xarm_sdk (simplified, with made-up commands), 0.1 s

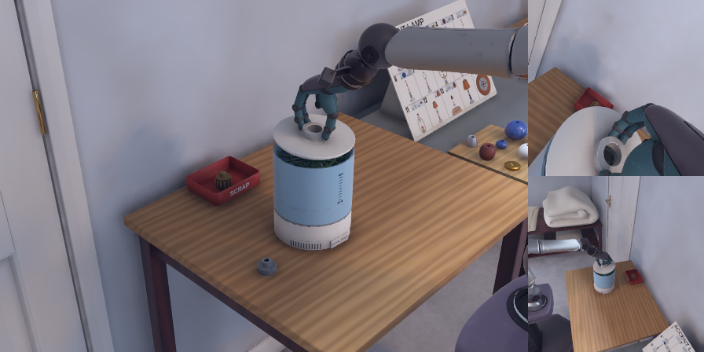R 547 61 239, 10 0 -100, 100 0 10, 38, tips 15 20 124, 24 73 125, 6 73 125, -10 42 56, -22 41 51. Base. Camera -273 967 867, 63 -59 -52, -69 -72 -2
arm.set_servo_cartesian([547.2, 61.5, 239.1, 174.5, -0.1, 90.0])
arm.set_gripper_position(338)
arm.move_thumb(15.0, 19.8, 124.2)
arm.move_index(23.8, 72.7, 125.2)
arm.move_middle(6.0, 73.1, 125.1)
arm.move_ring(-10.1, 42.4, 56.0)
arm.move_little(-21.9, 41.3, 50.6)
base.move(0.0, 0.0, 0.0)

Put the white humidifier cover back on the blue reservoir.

arm.set_servo_cartesian([547.7, 61.3, 235.5, 174.5, -0.1, 90.0])
arm.set_gripper_position(205)
arm.move_thumb(17.0, 45.8, 117.2)
arm.move_index(22.8, 60.3, 122.2)
arm.move_middle(5.8, 60.8, 121.7)
arm.move_ring(-10.2, 42.5, 55.9)
arm.move_little(-21.5, 41.4, 50.5)
